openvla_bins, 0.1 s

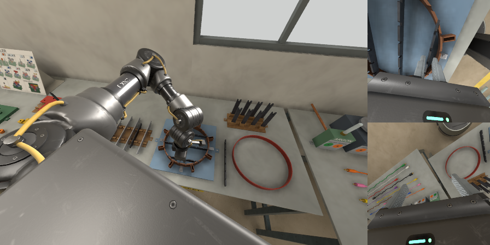R 596 135 190, 0 60 80, -87 -40 30, 110. L -5 170 650, 1 60 80, -19 79 -59, 18. Base. Head 30 53. Camera 693, 0 -60 -80

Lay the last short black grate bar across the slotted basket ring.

128 128 128 128 128 128 255 124 123 127 128 123 121 41 128 128 128 128 128
